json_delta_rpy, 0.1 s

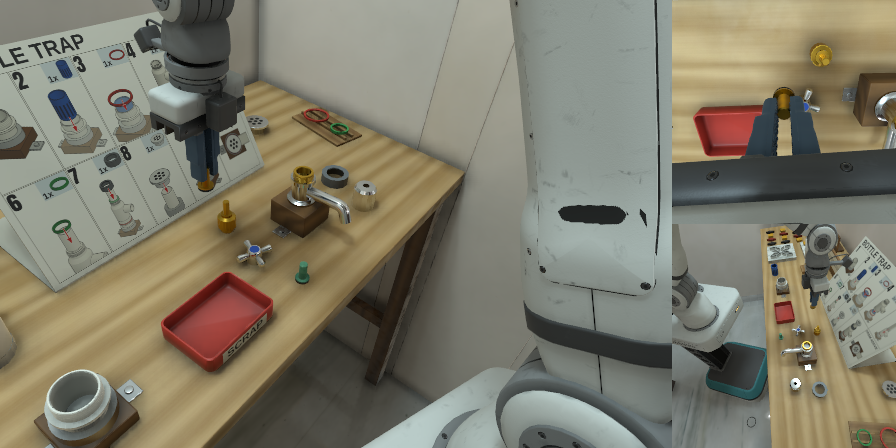R 548 109 974, 0 1 -100, 43 -90 -1, 10. Camera 51 268 1332, 59 -47 -65, -53 -84 12

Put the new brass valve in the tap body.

{"arm": {"position": {"x": 1.5, "y": -27.1, "z": 0.2}, "grip": 0.00}}
